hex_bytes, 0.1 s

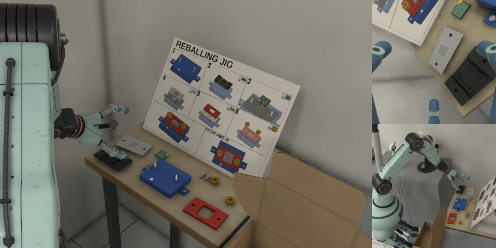R -173 722 924, 50 61 62, -38 80 -47, 126, tips 0 -71 147, 62 36 147, -62 36 147. Camera 1608, 2 59 80, 100 -4 0

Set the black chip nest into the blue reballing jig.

8008008008008008001C8800800800800800800800800800
